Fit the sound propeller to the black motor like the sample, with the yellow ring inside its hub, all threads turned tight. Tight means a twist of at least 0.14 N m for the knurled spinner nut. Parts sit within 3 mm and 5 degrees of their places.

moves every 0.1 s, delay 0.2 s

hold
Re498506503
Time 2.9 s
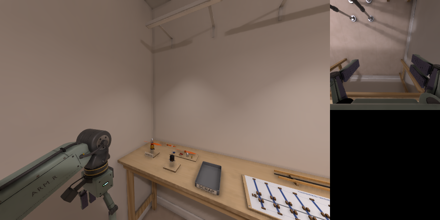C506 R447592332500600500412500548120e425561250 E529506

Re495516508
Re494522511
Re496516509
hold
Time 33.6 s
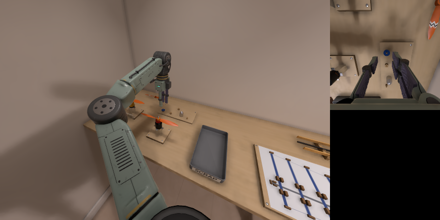C537 R497596396501600499545501589038e457557319 E518537

R500501500501500500500
hold
hold
R501508500
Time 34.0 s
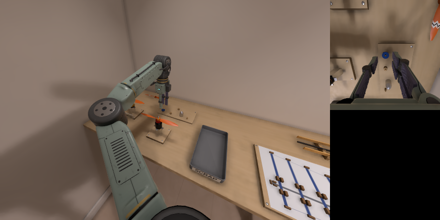C537 R497598397500600500545500589038e456558319 E518537

R501516501
R500519501e497506500
R500516500
R500512499
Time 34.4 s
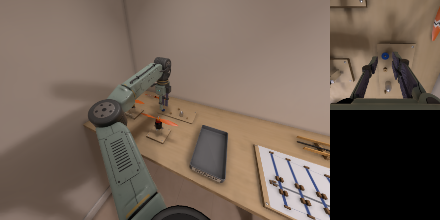C537 R497603397500600500545500589038e456560319 E518537

R500509500
hold
hold
R500500500500500500475
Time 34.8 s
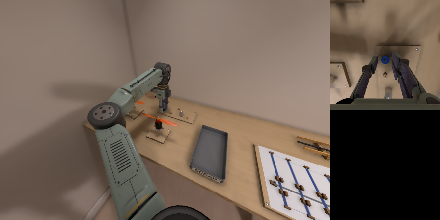C537 R497607397500600500545500589038e455562319 E518537

R500500500
hold
hold
hold
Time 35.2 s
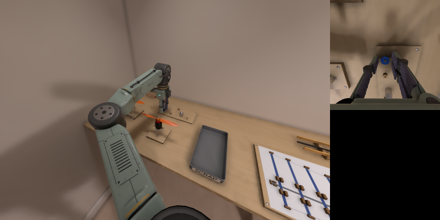C537 R497608397500600500545500589027e455562319 E518537

hold
hold
hold
hold
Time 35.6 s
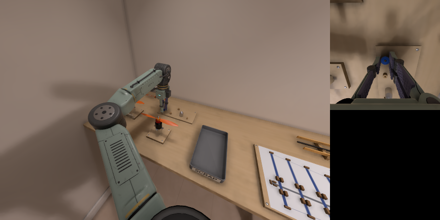C537 R497607397500600500545500589021e455562319 E518537

hold
R500488499
R500475497
R499463490e501481495
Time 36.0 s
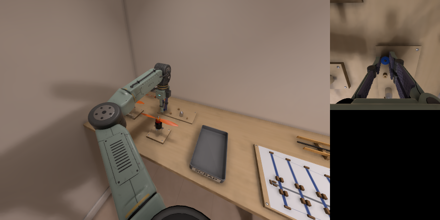C537 R497607397500600500545500589020e455561319 E518537

R498457483e498476491
R497456474e492476485
R496461467e487480481
R495468461e482484477
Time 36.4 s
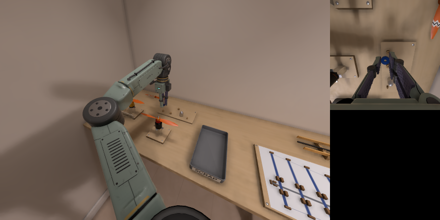C537 R497590391500600500545500589020e453552314 E518537

R495473455e479486474
R494480451e477490471
R494486450e477494470
R494494451e477498470
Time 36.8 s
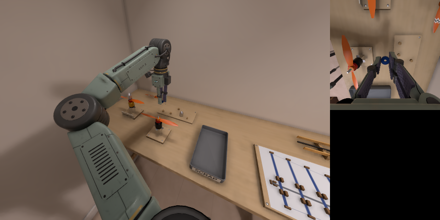C537 R495577374500600501545499589020e444546302 E518537

R495501454498500500500e479501472
R496509467e484505480
R498512480
R499509491
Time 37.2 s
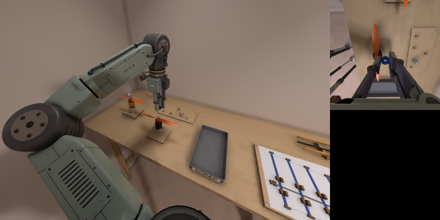C537 R493575354500600500545500589020e435546290 E518537

hold
hold
hold
R500503501
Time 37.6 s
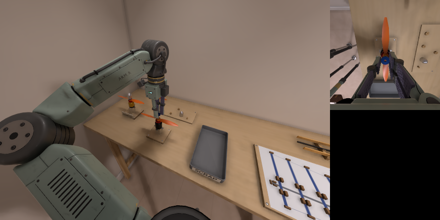C537 R492578350500600499545501589020e434548289 E518537

R500506500
R500509500
R500510500
R500510500
